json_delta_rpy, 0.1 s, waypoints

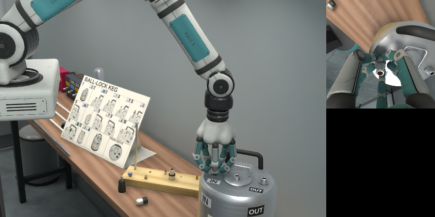R 593 -129 255, -1 0 -100, 31 -95 0, 28, tips 0 -22 146, 20 -10 145, 16 16 145, -9 20 146, -20 -5 145. Base. Camera 252 -1190 859, 17 92 -36, 99 -17 2

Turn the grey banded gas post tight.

{"arm": {"position": {"x": -0.3, "y": -0.1, "z": 0.1}, "rotation": {"roll": -0.1, "pitch": -0.3, "yaw": -0.3}, "grip": 0.23, "thumb": {"thumb_x": 0.0, "thumb_y": -4.5, "thumb_z": -0.1}, "index": {"index_x": 6.2, "index_y": 1.3, "index_z": 0.5}, "middle": {"middle_x": 0.0, "middle_y": 4.8, "middle_z": 0.9}, "ring": {"ring_x": -5.7, "ring_y": 2.8, "ring_z": 0.6}, "little": {"little_x": -5.5, "little_y": -3.4, "little_z": 0.5}}}
